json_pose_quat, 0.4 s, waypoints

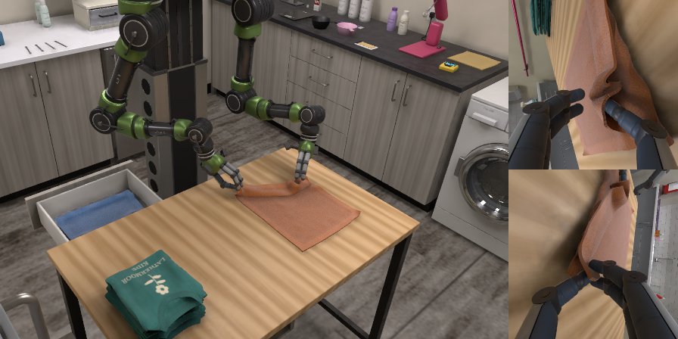R 358 -60 869, 75 36 -56, 52 22 83, 0, tips 0 -6 143, 12 3 146, -12 2 145. L 464 147 876, 48 -69 -54, -31 45 -84, 24, tips 0 21 145, 12 -20 147, -12 -20 147. Base. Camera 1386 -947 1851, -61 57 -56, 66 75 5
{"right": {"position": [0.358, -0.060, 0.869], "rotation": [0.242, 0.480, 0.741, 0.403], "gripper": 0.000, "thumb": [0.000, -0.006, 0.143], "index": [0.012, 0.003, 0.146], "middle": [-0.012, 0.002, 0.145]}, "left": {"position": [0.464, 0.147, 0.876], "rotation": [0.142, -0.263, 0.839, -0.455], "gripper": 0.024, "thumb": [0.000, 0.021, 0.145], "index": [0.012, -0.020, 0.147], "middle": [-0.012, -0.020, 0.147]}, "base": [0.000, 0.000, 0.000]}

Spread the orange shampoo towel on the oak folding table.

{"right": {"thumb": [0.000, 0.021, 0.126], "index": [0.012, -0.020, 0.132], "middle": [-0.012, -0.018, 0.133]}, "left": {"position": [0.460, 0.148, 0.881], "rotation": [0.159, -0.275, 0.821, -0.474], "thumb": [0.000, 0.022, 0.146]}}
